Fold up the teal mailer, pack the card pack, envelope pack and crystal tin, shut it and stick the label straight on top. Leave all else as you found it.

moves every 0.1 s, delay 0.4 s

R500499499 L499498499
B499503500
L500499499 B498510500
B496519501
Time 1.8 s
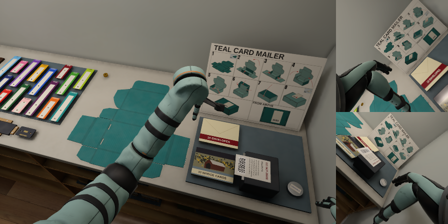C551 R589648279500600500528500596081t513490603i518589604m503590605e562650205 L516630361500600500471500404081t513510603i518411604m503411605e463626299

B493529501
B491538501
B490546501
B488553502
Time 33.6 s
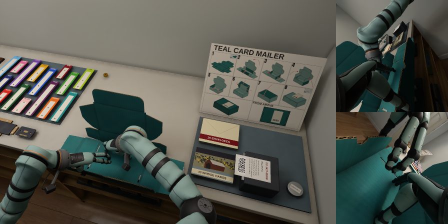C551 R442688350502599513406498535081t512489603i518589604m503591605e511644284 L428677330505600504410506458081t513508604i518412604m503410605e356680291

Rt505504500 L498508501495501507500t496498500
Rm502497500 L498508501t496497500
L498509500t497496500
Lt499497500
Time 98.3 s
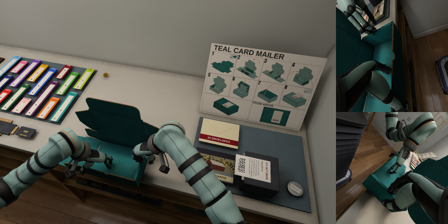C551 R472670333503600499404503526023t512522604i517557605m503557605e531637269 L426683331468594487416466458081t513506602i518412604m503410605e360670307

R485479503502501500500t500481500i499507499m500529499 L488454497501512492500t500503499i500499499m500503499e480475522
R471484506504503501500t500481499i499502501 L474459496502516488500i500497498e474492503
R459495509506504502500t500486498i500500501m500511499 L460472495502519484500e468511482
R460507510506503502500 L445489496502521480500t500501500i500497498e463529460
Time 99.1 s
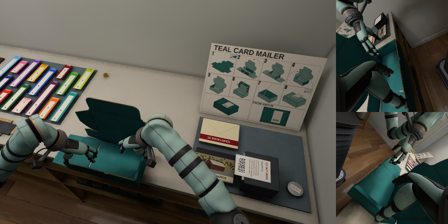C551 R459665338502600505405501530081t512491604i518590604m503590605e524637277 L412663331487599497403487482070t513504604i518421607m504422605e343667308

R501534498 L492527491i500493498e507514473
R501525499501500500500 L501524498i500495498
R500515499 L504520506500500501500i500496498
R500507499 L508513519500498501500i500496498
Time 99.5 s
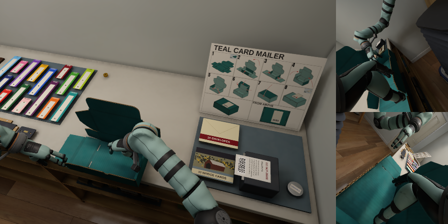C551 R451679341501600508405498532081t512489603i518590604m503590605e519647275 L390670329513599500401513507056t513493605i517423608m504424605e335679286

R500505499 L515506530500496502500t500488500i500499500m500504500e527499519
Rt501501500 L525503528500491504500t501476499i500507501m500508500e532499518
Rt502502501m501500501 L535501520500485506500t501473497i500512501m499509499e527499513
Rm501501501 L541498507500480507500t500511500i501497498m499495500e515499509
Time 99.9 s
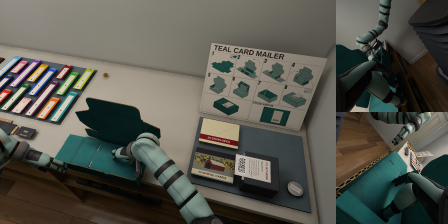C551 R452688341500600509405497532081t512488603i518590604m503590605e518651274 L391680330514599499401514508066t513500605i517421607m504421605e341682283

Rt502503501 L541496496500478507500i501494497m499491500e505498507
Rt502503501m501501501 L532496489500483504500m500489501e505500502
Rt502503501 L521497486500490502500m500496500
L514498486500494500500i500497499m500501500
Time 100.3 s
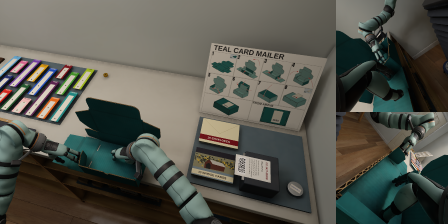C551 R451688341500600510405497532081t512488602i518590604m503589605e518651273 L401682340508600499400508495039t513480604i517427608m504429605e351681288

Rt502504501 L510499489500496500500e500502496
L505499493500498500500e494499501
L501499496i500499500e492498502
Rt503504502 L500499497e495499501
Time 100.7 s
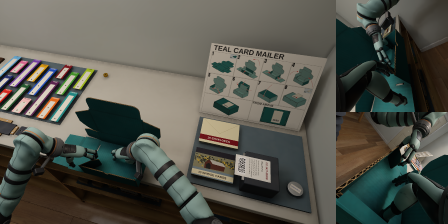C551 R452688341500600510405497532081t512488603i518590604m503590605e518651274 L415681336500600500405500470066t513499605i518422605m503419605e354681289

L500499498e498500500
Li500501501
Rt503505501
hold
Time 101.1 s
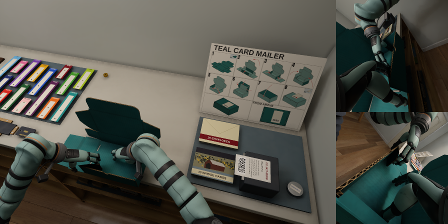C551 R452688341500600510405497532081t512488603i518590604m504590605e518651273 L417681333500600500406500466067t513500605i518420605m503421605e352681289

Li501502500
hold
Rt503505501
Rt503506501
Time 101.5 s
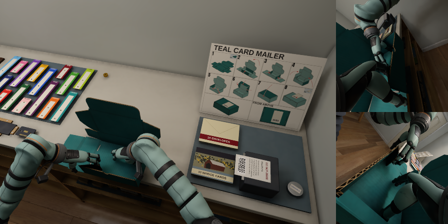C551 R452688341500600510405497532081t512489603i518590604m504590605e518651274 L417681332500600500406500466067t513500605i517420605m503421605e352681289

Rm500499501
Rt503506501
Rm500498501
Rt503504500
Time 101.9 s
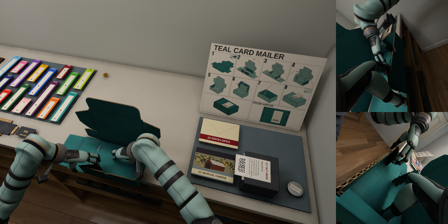C551 R452688341501600509405498532081t513490603i518590604m503591605e518651274 L418681332500600500406500466066t513500605i518422605m503421605e352681289

hold
Rm500497501
Rt503505501 L496499503500501500500i499500500
L484498514500505499500
Rm501497501 L475496522501509498500
L482497515501507498500
Rm501497501
Rm500497501 L499499500i501500500
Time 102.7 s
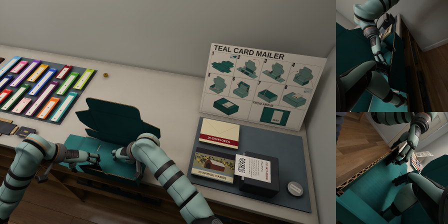C551 R452688341501600509405497532081t513490602i518590604m503591605e518651274 L416681334500600500405500468066t513500605i518422605m503421605e349680291

hold
L500499500
Li500499500
Li500499500
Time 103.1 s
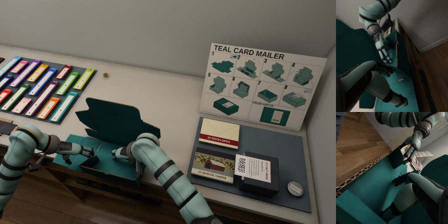C551 R452688341500600509405497532081t513489602i518590604m504590605e518651274 L410680339502600501403502475066t513500605i517422605m503421605e346678292

Rt502505501 L499499500
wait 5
Rm501496501 L480494511499503499500e490495507
L462489524498506498500e478487515
L458490537491505497500e478477527
L462493548483502496500e486469537
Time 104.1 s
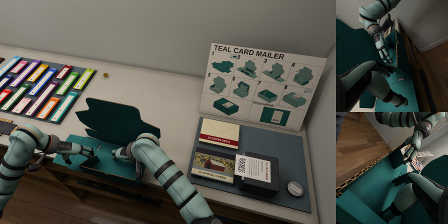C551 R452688341501600509405497532081t513489602i518590604m503590605e518651274 L410680340502600501403502475066t513500605i518421605m503421605e346678293

L474498555483500496500e501467542
L488503557487500497500e517467541
L505508547493500499500e529474533
L519510532
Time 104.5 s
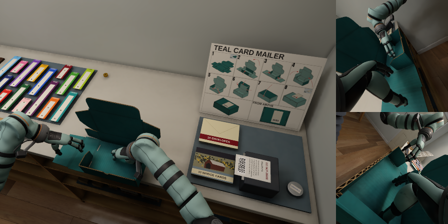C551 R452688341501600510405498532081t513490602i518590604m503590605e518651274 L396677352505599490402503481066t513500605i518421605m503421605e338669304

L526510508
Rm500496502 L525507487502499500500
L512505470503497499500
L500504461504496497500
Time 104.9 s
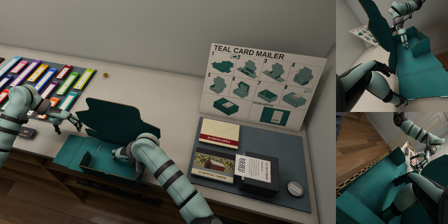C551 R452688341501600509405498532081t513489602i518590604m504590605e518651274 L394679374509596472402504481066t513500605i518421605m503421605e349657319

L503504458508494497500e491536457
L513504459514491497500i500501500
L526501466516488498500
Rt501505501m500497501 L535499475516487500500i501501500e521523463
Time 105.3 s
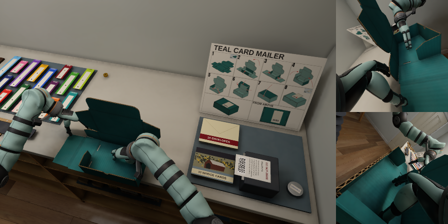C551 R452688341500600510405497532081t513490602i518590604m503590605e518651274 L401682367511596476403506478067t513500605i517421605m503421605e346667309

L538500487512489498500e514512478
Rm501497501 L536501497507492495500e506504493
L528502503504495495500m501499500e501499501
L518502506502497496500i500499500e498497505
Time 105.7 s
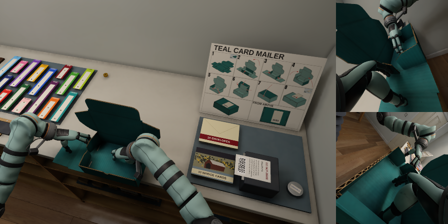C551 R452688341500600510405497532081t513490602i518590604m503589606e518651274 L408683352517599499407515465066t513500605i517422605m503421605e351681289

Rt502504501 L508501507m501498500e498497505
Rm501497500 L502500506e500498505
L501499504e500499503
hold
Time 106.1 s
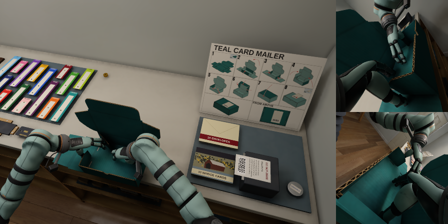C551 R452688341500600510405497532081t513490602i518590604m503590606e518651274 L423684350522597511413524457065t513500605i518422605m503422605e352681288

hold
Rm501497501 Lm499498500
hold
hold
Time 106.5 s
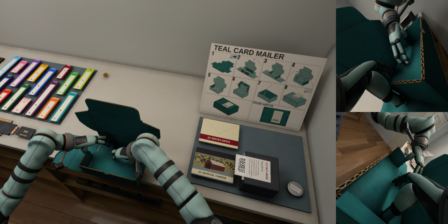C551 R452688341501600509405498532081t513490602i518590604m503589605e517651274 L424684353523597511414525456066t513500605i518421605m504422605e352681290

hold
Lm499498500
Rm501497502 L499499500
L496498498m498498500
L483495493499502503500
L468491490497506505500m499500500
L455488497498511501500
Rt501504501 L447486506500516496500e460487505
Rm501497501 L441484511502519490500m501501500e463486502
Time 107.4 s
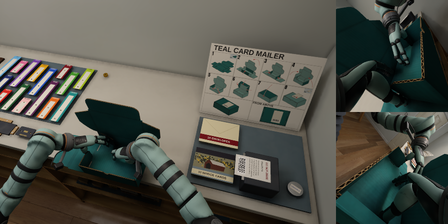C551 R452688341501600509405497532081t513490603i518590604m504590605e518651274 L422684352522597511413525457067t513500605i518421605m503420605e349680290

L438483513503520484500e466485501
L439484511503518480500e472486500
L444486507503516479500e478487501
Rm501497500 L462490504502510485500
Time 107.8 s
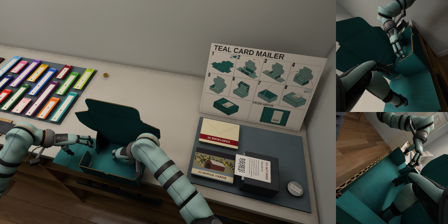C551 R452688341500600510405497532081t513490603i518590604m503590606e518651274 L402679352525597507407526475067t513500605i518421605m502420605e332675292

L482495502501505493500
L494498500500502498500
Rm501498501
hold
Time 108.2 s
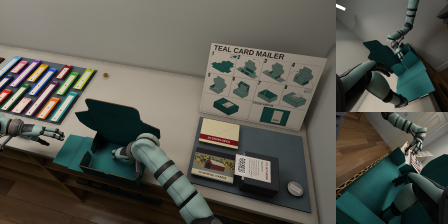C551 R452688341500600510405497532081t513490602i518590604m504589606e518651274 L378672357553585501415553499067t513500605i518421605m503421605e322670292

hold
hold
hold
hold
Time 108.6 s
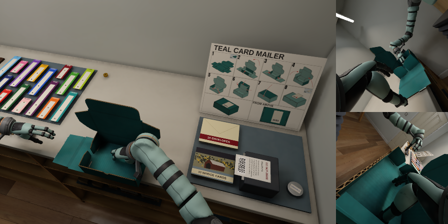C551 R452688341501600509405498532081t513490603i518590604m504589605e518651274 L375672357556583499417556502067t513500605i518421605m503421605e321669292

hold
hold
hold
hold
Rm501498501
hold
hold
hold
Rm500499502
hold
hold
hold
hold
Rm501499500
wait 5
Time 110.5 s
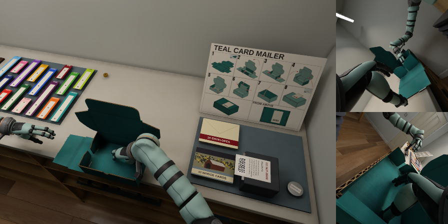C551 R452688341500600510405497532081t513490603i518590604m503590606e518651274 L375672357556583499417556502067t513500605i518421605m503421605e321669292

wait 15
L494504491500499497500
L487512481500498494500
L481523473500497492500
L479534471500497492500
L486542479500498495500
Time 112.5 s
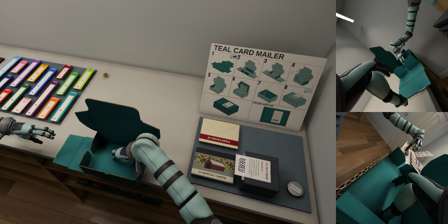C551 R452688341501600509405498532081t513490603i518590604m504590605e518651274 L374673355557582500418557501067t513500605i518421605m503421605e321670290

L496546489e515512487
L506541494e519511495
L514531496
L516514496
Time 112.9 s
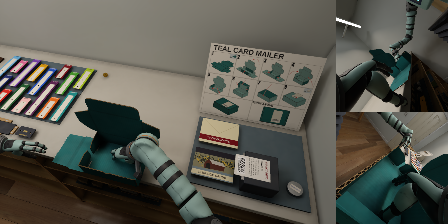C551 R452688341501600510405498532081t513490603i518590604m503590605e518651274 L366687345566575503425566497067t513500605i518421605m503421605e321676275

L516497496
L512480498500503500500
L509468500500506499500
L511461502500510499500
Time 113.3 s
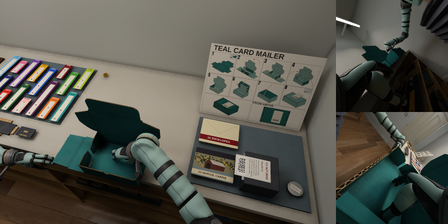C551 R452688341501600509405498532081t513490603i518590604m503590605e518651274 L371700343566575502425566498066t513500605i518421605m504421605e328681272

Rm501500500 L515457504500513499500
L521459506500514499500e496486534
L527462508499514499500e504487538
L532467509500512499500
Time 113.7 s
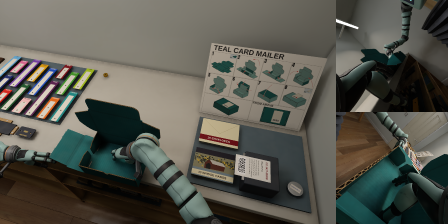C551 R452688341501600509405498532081t513490603i518590604m503590605e518651274 L376688342566575497425566504066t513500605i518421605m503422605e325678276

L536471509500508500500
L539477508500504500500m500499499
L541483508
Rm501500501 L541490506500498501500m500498500
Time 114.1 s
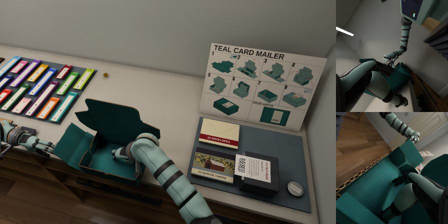C551 R452688341501600509405498533081t513490603i518590604m503590605e518651274 L385674344565574484428567518066t513500605i518421605m503422605e325673288

L540497504501496502500e529506506
L536507502501497503500
L530514500502498504500
L521515499502499505500
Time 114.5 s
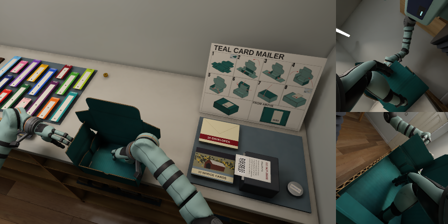C551 R452688341501600509405498533081t513490603i518590604m504590605e518651274 L405665348563575481428566521066t513500605i518422605m504421605e336671301

L513513499501500505500m499500500
L507507499501500503500
hold
L500500500
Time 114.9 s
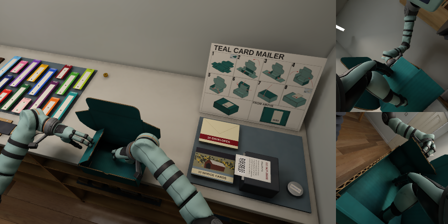C551 R452688341501600509405498533081t513490603i518590604m504590605e518651274 L418670348559579484424561521066t513500605i518421605m504421605e345673301

Rm501499501 Lm500500501
Lm500500501
Rt501504500
hold
hold
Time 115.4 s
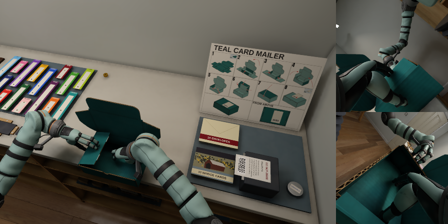C551 R452688341501600509405498533081t513490603i518590604m504590605e518651274 L420672347557581485422559522067t513500605i518421605m503421605e346673301

hold
Rt501504501
hold
hold
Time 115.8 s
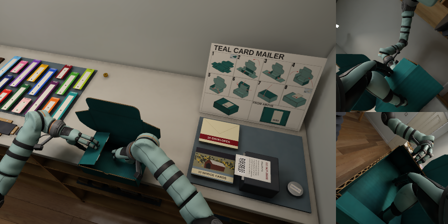C551 R452688341501600509405497533081t513490602i518590604m503590605e518651274 L420672348557581485422559521067t513500605i518421605m503421606e346673301

Rm500499501
hold
hold
Rm501499501
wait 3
Lm500500499
hold
hold
Rm501498500
hold
Lm500500501
Rm501498501
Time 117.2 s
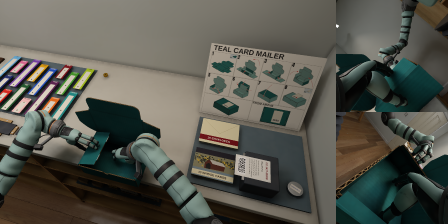C551 R452688341501600509405497532081t513490602i518590604m503590605e518651274 L420672348557581485422559521067t513500605i518421605m503421604e346673301

Lm500501501
hold
hold
hold
hold
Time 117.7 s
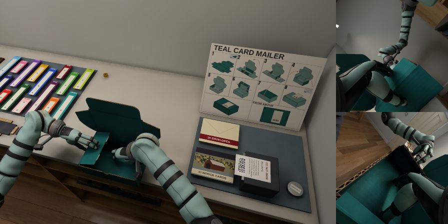C551 R452688341501600509405498532081t513490602i518590604m503590605e518651274 L420672348557581485422559521067t513500605i518421605m504421605e346673301

Lm499501500
hold
Rt502504500
hold
hold
Rt502504501
hold
Rm501497501 Lm500501501
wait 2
L503503499502499510500t500498500i500503500m500503500
L506506498504499519500t500497500i500505500m500504500
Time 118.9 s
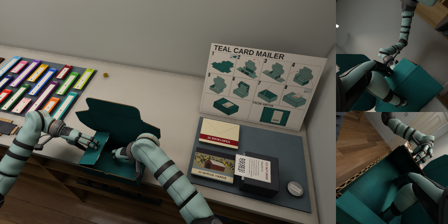C551 R452688341501600509405498532081t513490602i518590604m503590605e518651274 L420672348557581485422559522067t513500605i518421605m503421605e346673301

Rm501497502 L506508497505500521500i500505500m500504499e500490513
L505509498505500520500t500497500i500505500m500505500e503491513
L504510499504500517500t500497500i500505500m501505500
L502510499503500514500i500499500m500499500
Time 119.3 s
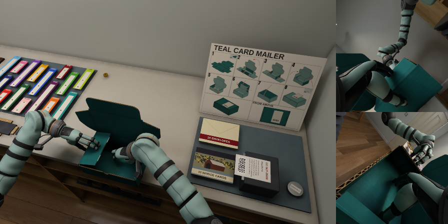C551 R452688341501600509405498532081t513490602i518590604m504590605e518651274 L420673347552584486419554522066t513500605i518422605m503422606e346672302

L501509499503500511500t500497500i500498500m500498500
Rm500497501 L500508500502500508500t500497500
L500507500501500505500
Rm500497500 L500506500501500504500t500497500
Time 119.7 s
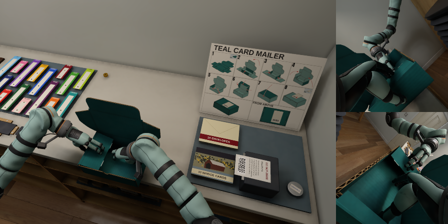C551 R452688341500600510405497532081t513491602i518590604m504590606e518651274 L422678347523597494406524525055t513496605i518429605m503428605e346668308

L499505500501500504500t500497500
L498504500t500497500
Rm501496501 L498504500500500502500t500497500
L498504500500500502500t500497500
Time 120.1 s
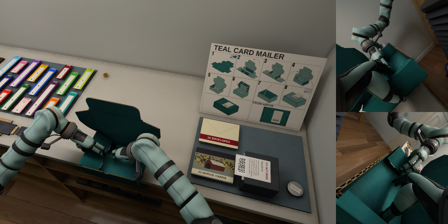C551 R452688341500600510405497532081t513491602i518590604m503590606e518651274 L422682347512599497404513526055t513493605i518426605m503425605e347667309

L497502501t500497500
L497501501t499497500
Rt503504501 L497501501500500499500t499497500
L496500501500500498500t500497500
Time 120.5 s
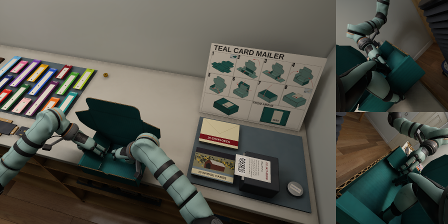C551 R452688341501600509405498532081t513490602i518590604m503590605e518651274 L421683347509600498404509526053t513490605i518425605m503425605e347667309

L496499501499500497500t500497500
L496498501499500497500t500497500i500501500m501500500
L496498500499500497500t500497500
L497498500500500497500t500496500
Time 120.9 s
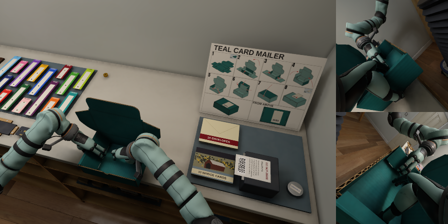C551 R452688341501600509405498532081t513490602i518590604m503590605e518651274 L420684347509600498404510526050t513487605i518425605m503424605e346667309

L498498500500500498500m499500500
L498498500t500496500m499500500
Lt500496500
L498499500500500501500t500496500
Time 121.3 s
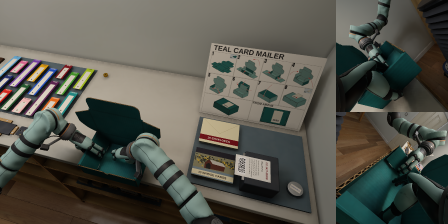C551 R452688341501600509405498532081t513490602i518590604m504590605e518651274 L418684348514599496404514526048t513483605i518424605m504423605e345668308

L497499501t500496500
L497499501500500501500t500496500m501500500
L497499500
L497498500t500497500i500502501
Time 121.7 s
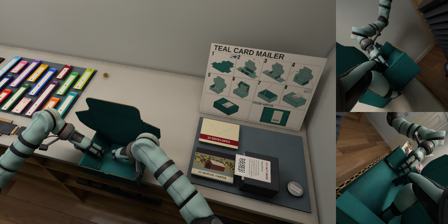C551 R452688341501600509405498532081t513490602i518590604m504590605e518651274 L418684348515599496405515526044t513479605i518423605m503422605e344668308

L497498501t500496500
Lt500496500i500502501
Rm500495501 Lt500496500i499500500m499500500
L499499500t499496500
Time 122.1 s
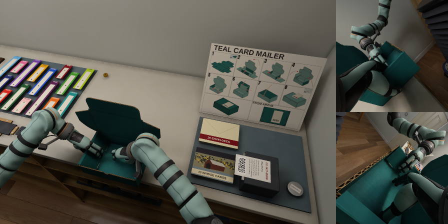C551 R452688341501600509405498532081t513490602i518590604m504590605e518651274 L417684348513599496404514526040t513475605i518423605m504421605e343667308

Lt499496500i500499500
Lt500495500m500500499
Lt500495499m501500500
Rm501495502 Lt501496498i500504501m500502500
